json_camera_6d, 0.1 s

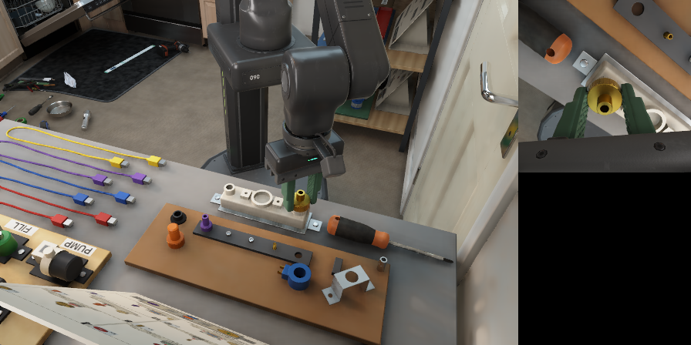R 69 45 647, 1 74 67, -92 27 -28, 33. Camera 527, 0 -74 -67
{"arm": {"position": [0.069, 0.045, 0.647], "rotation": [0.390, 0.615, -0.685, -0.921, 0.267, -0.285], "gripper": 0.033}}

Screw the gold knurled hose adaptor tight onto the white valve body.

{"arm": {"position": [0.069, 0.044, 0.648], "rotation": [0.391, 0.616, -0.684, -0.920, 0.269, -0.284], "gripper": 0.048}}
